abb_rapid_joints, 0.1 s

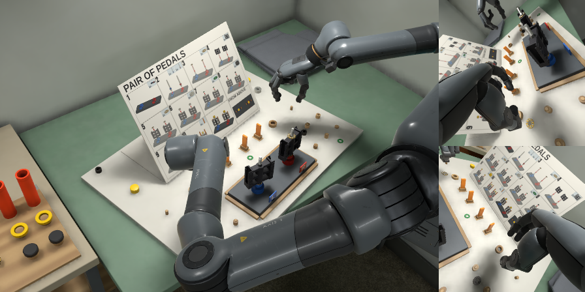R joints 23 74 -41 118 62 -44 21, 544 -237 139, -5 7 -100, 87 49 -1, 43, tips 17 17 124, 26 77 125, 6 77 124, -13 40 66. L joints 40 62 -57 110 81 -44 -30, 538 127 98, 10 0 -100, -26 97 -3, 18, tips 17 -22 108, 26 -70 109, 6 -44 75, -13 -40 67. Torso joints 720. Base. Camera -31 740 1045, 46 -54 -71, -76 -66 0
T_ROB_R: MoveAbsJ [23.4,74.2,-41.1,117.8,62.1,-44.3,20.6], vmax, fine, tool0;
T_ROB_R: g_MoveTo 43.1;
T_ROB_R: Set_thumb [16.8,17.3,123.7];
T_ROB_R: Set_index [26.3,77.1,124.8];
T_ROB_R: Set_middle [5.6,76.7,124.4];
T_ROB_R: Set_ring [-13.1,40.1,66.2];
T_ROB_L: MoveAbsJ [40.0,61.9,-57.3,109.8,80.5,-44.0,-30.1], vmax, fine, tool0;
T_ROB_L: g_MoveTo 17.7;
T_ROB_L: Set_thumb [16.7,-22.4,108.0];
T_ROB_L: Set_index [26.0,-69.6,108.7];
T_ROB_L: Set_middle [5.6,-43.7,74.6];
T_ROB_L: Set_ring [-13.1,-40.1,66.7];
Set_torso [719.7];
Set_base [0.0,0.0,0.0];

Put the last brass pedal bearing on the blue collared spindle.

T_ROB_R: MoveAbsJ [26.2,72.7,-41.5,108.8,67.8,-43.2,12.7], vmax, fine, tool0;
T_ROB_R: g_MoveTo 37.4;
T_ROB_R: Set_thumb [16.8,19.8,123.7];
T_ROB_R: Set_index [26.0,73.1,124.7];
T_ROB_R: Set_middle [5.6,72.8,124.4];
T_ROB_R: Set_ring [-13.3,40.1,66.3];
T_ROB_L: MoveAbsJ [41.6,59.4,-56.6,102.8,91.6,-48.6,-48.7], vmax, fine, tool0;
T_ROB_L: g_MoveTo 18.2;
T_ROB_L: Set_thumb [16.8,-22.2,108.0];
T_ROB_L: Set_index [25.8,-69.8,108.6];
T_ROB_L: Set_middle [5.6,-43.9,74.2];
T_ROB_L: Set_ring [-13.3,-40.3,66.6];
